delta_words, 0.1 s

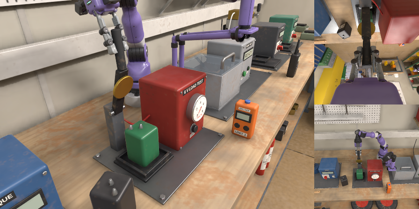R -95 120 506, 26 94 -22, 63 1 77, 22. Camera 1287, -2 48 88, 100 4 0

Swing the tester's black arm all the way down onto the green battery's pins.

R right 32 down 18 near 27 tipnear 1 tipright 1 close 10
